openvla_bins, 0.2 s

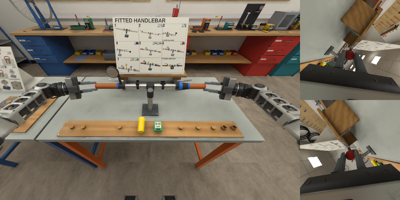R 317 -77 565, -87 -18 46, -1 93 36, 28. L -314 -79 566, 87 -17 46, 1 -93 -36, 27. Base. Head 0 46. Camera 1343, 0 -70 -72

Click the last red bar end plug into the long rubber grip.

125 128 128 128 128 128 0 131 128 128 128 128 128 0 128 128 128 128 128
